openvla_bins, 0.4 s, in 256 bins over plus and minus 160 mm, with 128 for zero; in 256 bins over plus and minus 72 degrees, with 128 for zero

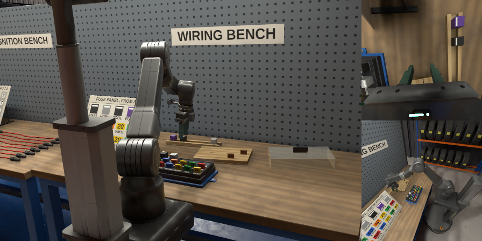R 13 66 1815, -7 94 33, 43 -27 86, 43. Base. Camera 659, -6 -96 -27

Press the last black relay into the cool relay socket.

129 110 202 131 124 134 99 128 128 128
